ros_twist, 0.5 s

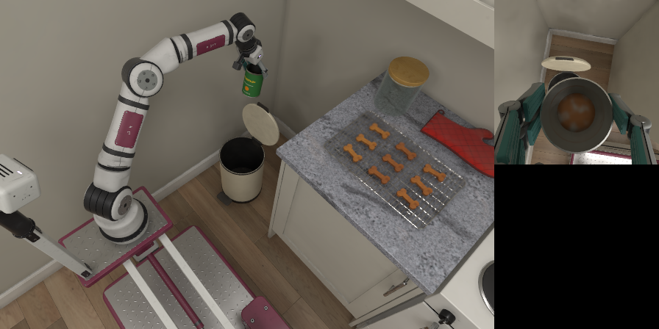R 452 -697 954, 4 -34 -94, -99 -16 1, 74. Camera -280 -7 1872, 40 -36 -85, -65 -76 2

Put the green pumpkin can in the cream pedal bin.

twist: {linear: {x: 0.082, y: 0.003, z: -0.217}, angular: {x: 0.08, y: 0.00, z: 0.05}}
gripper: {position: 0.064}
